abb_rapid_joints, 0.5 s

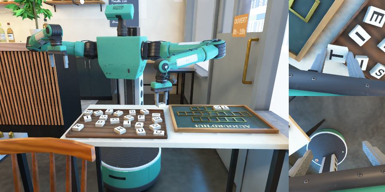R joints 108 70 -84 133 -69 102 -104, 387 -300 254, 0 0 -100, -18 -98 0, 110. L joints 109 77 -120 132 85 -78 96, 405 352 68, 1 0 -100, 66 -75 1, 43. Torso joints 566. Base. Camera 1423 529 429, -92 -25 -30, -26 97 -1
T_ROB_R: MoveAbsJ [108.5,70.1,-84.1,132.8,-69.3,102.2,-104.1], vmax, fine, tool0;
T_ROB_R: g_MoveTo 110.0;
T_ROB_L: MoveAbsJ [109.2,77.3,-120.3,132.5,84.5,-78.0,96.4], vmax, fine, tool0;
T_ROB_L: g_MoveTo 43.0;
Set_torso [566.2];
Set_base [0.0,0.0,0.0];

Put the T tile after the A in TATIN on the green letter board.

T_ROB_R: MoveAbsJ [108.4,70.0,-84.1,132.7,-69.4,102.2,-104.1], vmax, fine, tool0;
T_ROB_L: MoveAbsJ [109.8,92.2,-117.5,131.7,84.0,-84.3,47.7], vmax, fine, tool0;
T_ROB_L: g_MoveTo 34.0;
Set_base [0.0,0.1,0.0];
